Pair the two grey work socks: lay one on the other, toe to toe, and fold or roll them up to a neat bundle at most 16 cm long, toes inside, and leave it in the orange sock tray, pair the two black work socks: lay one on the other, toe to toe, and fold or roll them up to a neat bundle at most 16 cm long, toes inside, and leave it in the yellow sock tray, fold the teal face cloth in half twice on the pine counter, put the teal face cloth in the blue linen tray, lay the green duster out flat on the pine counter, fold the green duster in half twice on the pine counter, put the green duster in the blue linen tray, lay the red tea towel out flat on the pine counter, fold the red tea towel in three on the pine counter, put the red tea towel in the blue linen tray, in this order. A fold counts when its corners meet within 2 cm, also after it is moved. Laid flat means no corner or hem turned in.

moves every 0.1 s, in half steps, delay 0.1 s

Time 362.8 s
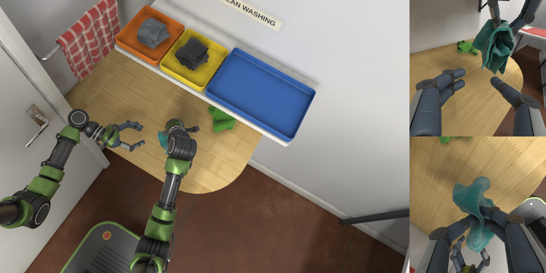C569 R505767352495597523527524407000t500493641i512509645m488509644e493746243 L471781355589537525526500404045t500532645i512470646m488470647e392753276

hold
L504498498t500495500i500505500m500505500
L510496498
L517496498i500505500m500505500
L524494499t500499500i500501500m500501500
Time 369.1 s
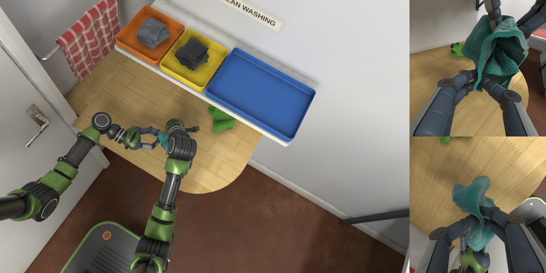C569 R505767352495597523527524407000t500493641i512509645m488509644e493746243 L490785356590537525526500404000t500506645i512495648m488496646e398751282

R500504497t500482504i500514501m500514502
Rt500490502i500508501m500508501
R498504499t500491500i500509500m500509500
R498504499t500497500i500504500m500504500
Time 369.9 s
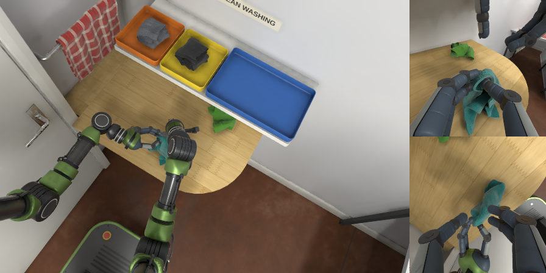C569 R505769352495597523526524407037t500472646i512526646m488526646e493746242 L490785356590537525526500404000t500506645i512495648m488496646e398751282

hold
Rt500497500i500504500m500504500
R507492495503496500500i500503500 L496494499503498503500
R513482490504490498500 L492488501506498502500
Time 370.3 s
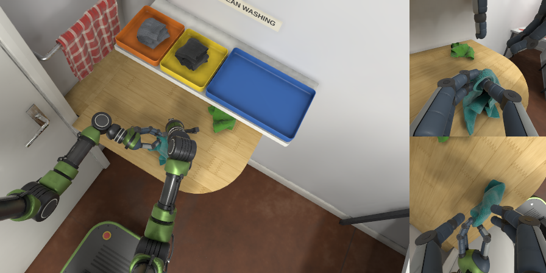C569 R505769352495597523527524407047t500467646i512531646m488531646e493746242 L490785356589537525526500404000t500506645i512495648m488496646e398751282

R524466483510482498500 L485480503510498503500
R532454477513476497500 L478474505515498504500
R537450471515468497500 L475466505521498506500
R542452467517464495500 L475460505522496508500
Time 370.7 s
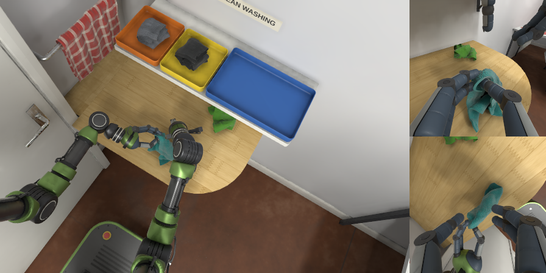C569 R508765350494596528535528411049t500466646i512533646m488533646e494747241 L488782356588538528528506404000t500506645i512495648m488496646e397751280

R542466464519462492500 L476454504525496510500
R542482464522462489500 L479452501528496513500
R540496460524464489500 L482450500530496514500
R540504458526464487500 L483450499529496516500
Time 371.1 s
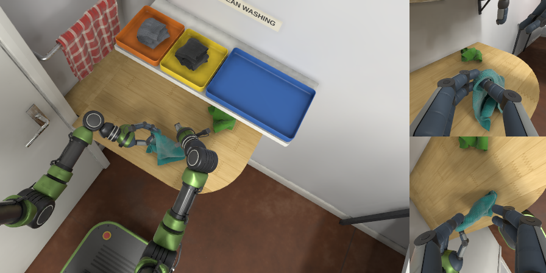C569 R515760345492593536554535423049t500466646i512533646m488533646e497747238 L484775358586538535529521406000t500506645i512495648m488496646e395752277

R538510456526464487500 L486448499529496516500
R537512455525464485500 L486446499530496517500
R534514455525466485500 L487446497530496517500
R532516454525466485500 L487446497530496517500
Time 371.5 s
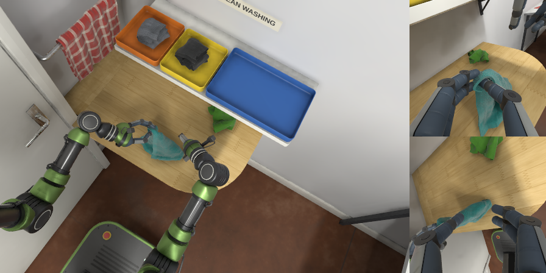C569 R521761338490588547570540440049t500466646i512533646m488533646e499749232 L482768358581539543528537412000t500506645i512495647m488496646e394753273

R527518455527466486500 L488446498530496517500
R523518456527464486500 L490446497530496517500
R516520459527464486500 L493448497529496516500
R509520464527464486500 L494448495529496516500
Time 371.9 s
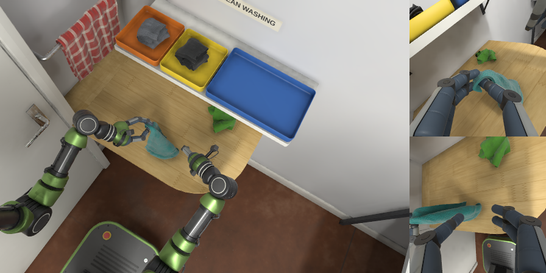C569 R526764331487580558584541463049t500466646i512533646m488533646e499751225 L480758358576539552525555421000t500506645i512495647m488496646e393753271

R499522466527466483500 L495450493529496516500
R494524469527468483500 L497450495527496517500
R488526470528472479500 L497450495526496519500
R487528469529474477500 L498450493525496520500
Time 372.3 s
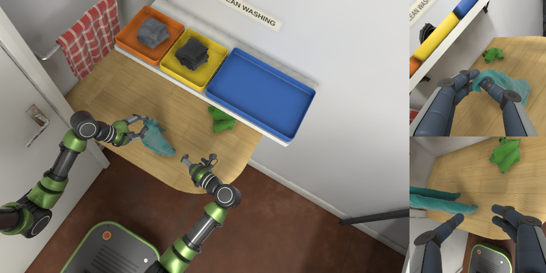C569 R526767327483573566591537482049t500466646i512533646m488533646e498751223 L480752357572538558522567429000t500506645i512495647m488496646e394753270

R481532466529474477500 L499450494523496519500
R479534465529474474500 L501452493523494519500
R479538462529474474500 L502452491523494519500
R479540462529476474500 L502452491523496519500
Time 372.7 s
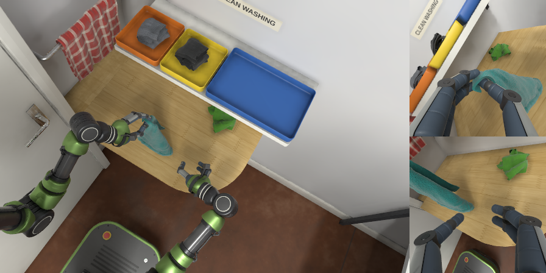C569 R523773322482564575597525502049t500466646i512533646m488533646e493753216 L480744357566537565515579440000t500505645i512495647m488496646e396753271

R480544461530476476500 L505452491522496520500
R479546460529476477500 L505454491522496520500
R479544462528476479500 L506458492522496518500
R478540464525478479500 L506464492520496516500
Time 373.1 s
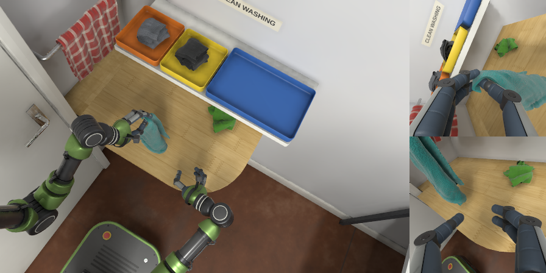C569 R520780316479553582598511518049t500466646i512533646m488533646e489754211 L480737356561536571507586450000t500505645i512495647m488496646e399752273

R483532471520482482500 L505470494516496513500
R486526476516488487500 L502476494512498510500
R491514485509492492500
hold
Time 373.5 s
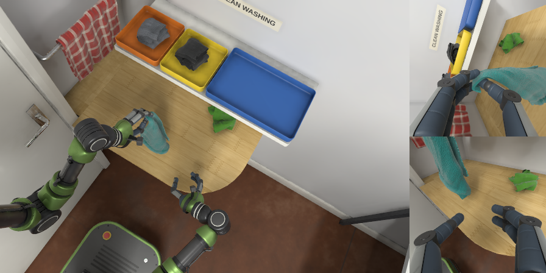C569 R518784312476547585596501526049t500466646i512533646m488533646e487754208 L481733355557534574502590457000t500505645i512495647m488496646e401752274

L500496497502500501500
hold
L498498499
hold
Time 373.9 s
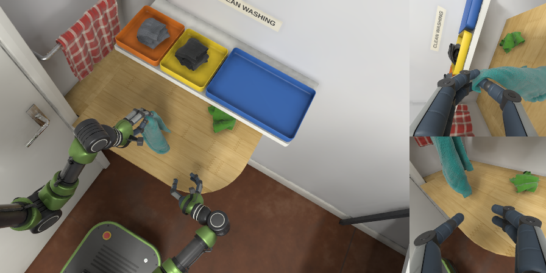C569 R518785312476547585596500527049t500466646i512533646m488533646e486754208 L481732355557534575502590457000t500505645i512495647m488496646e402752274

hold
hold
hold
hold
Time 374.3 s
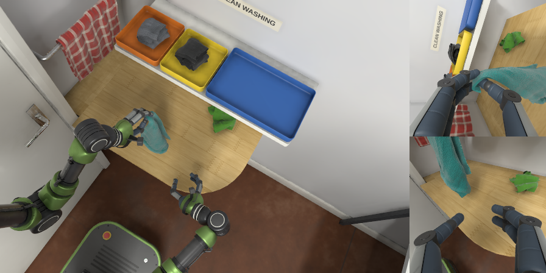C569 R517785312476547585596500527049t500466646i512533646m488533646e486754208 L481732355557534575502590457000t500505645i512495647m488496646e402752274

hold
hold
hold
hold
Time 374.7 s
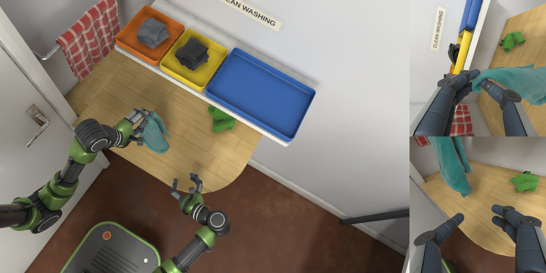C569 R518785312476547585596500527049t500466646i512533646m488533646e486754208 L481732355557534575502590457000t500505645i512495647m488496646e402752274

hold
hold
hold
hold
